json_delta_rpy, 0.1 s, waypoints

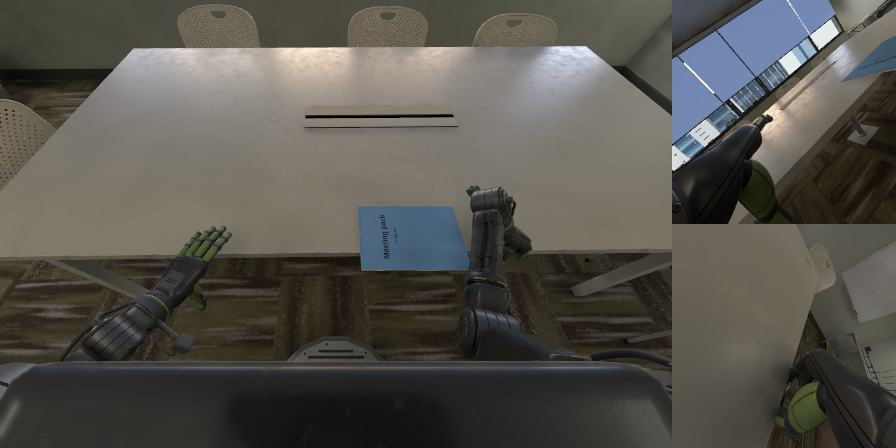R 389 -460 736, -34 -2 -94, 3 -100 1, 16, tips 18 25 124, 15 67 125, 6 45 63, -11 43 56, -22 42 51. L 315 291 806, 43 -15 -89, -84 29 -46, 96, tips 15 36 106, 26 -143 96, 4 -153 102, -17 -145 97, -39 -125 83. Base. Head 0 57. Camera 87 2 1379, 54 0 -84, 0 -100 0

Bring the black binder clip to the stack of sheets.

{"right": {"position": {"x": -0.3, "y": 1.6, "z": 0.2}, "rotation": {"roll": 0.1, "pitch": 0.1, "yaw": 0.1}, "grip": 0.01, "thumb": {"thumb_x": 5.6, "thumb_y": 36.3, "thumb_z": -14.9}, "index": {"index_x": 5.6, "index_y": -34.4, "index_z": -15.0}, "middle": {"middle_x": 0.0, "middle_y": 0.0, "middle_z": 0.1}, "ring": {"ring_x": 0.6, "ring_y": 0.4, "ring_z": 0.5}, "little": {"little_x": 0.5, "little_y": 0.0, "little_z": 0.3}}, "left": {"position": {"x": 1.3, "y": -0.2, "z": -0.4}, "rotation": {"roll": 0.2, "pitch": 0.2, "yaw": 0.2}, "thumb": {"thumb_x": 0.1, "thumb_y": 0.0, "thumb_z": 0.0}, "index": {"index_x": -0.1, "index_y": 0.0, "index_z": 0.0}, "middle": {"middle_x": 0.1, "middle_y": 1.4, "middle_z": 1.4}, "ring": {"ring_x": 0.1, "ring_y": 0.7, "ring_z": 0.5}, "little": {"little_x": 0.5, "little_y": 0.3, "little_z": 0.4}}, "base": {"forward": 0.1, "left": 0.0, "turn_left": 0.0}, "head": {"pan": -0.1, "tilt": 0.0}}
